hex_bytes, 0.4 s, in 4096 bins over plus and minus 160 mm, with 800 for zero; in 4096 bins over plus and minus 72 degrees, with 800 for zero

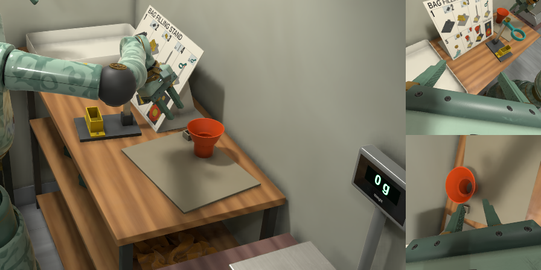R -16 847 1494, 54 84 1, -51 34 -78, 38. L -464 695 1937, 72 63 -28, -39 4 -92, 110. Camera 1003, 4 52 85, 100 -8 0

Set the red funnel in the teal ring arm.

A0F901A288C4898731AE5800800800800800800000
